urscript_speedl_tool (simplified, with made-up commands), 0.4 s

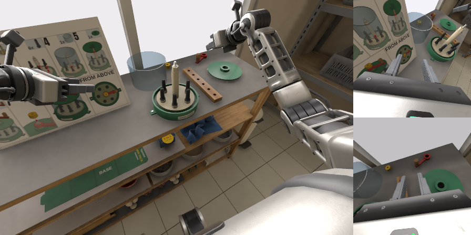R 148 273 621, -33 62 71, 91 1 42, 29. L -266 260 344, 38 57 72, 89 0 -46, 52. Base. Head -23 49. Camera 415, 0 76 65, 100 0 0

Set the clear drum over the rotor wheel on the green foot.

right: speedl(in_tool([0.000, 0.000, 0.000, 0.00, 0.00, 0.00]), a=5)
right: rq_move(188)
left: speedl(in_tool([0.000, 0.000, 0.000, 0.00, 0.00, 0.00]), a=5)
left: rq_move(135)
set_base([0.000, 0.000, 0.053])
set_head([0.00, 0.00])
